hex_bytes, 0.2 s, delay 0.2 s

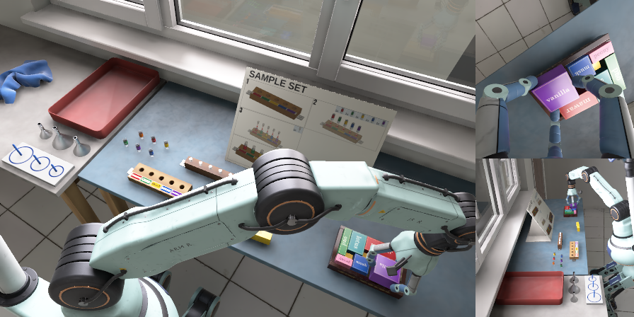R 379 768 277, -14 99 -2, -6 1 100, 65, tips 0 -40 146, 34 19 146, -37 22 146. Base. Camera 830, 2 78 62, 100 -2 0

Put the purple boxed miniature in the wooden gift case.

7F980B7FB73A7967C2A54800800800800800800800800800800800800
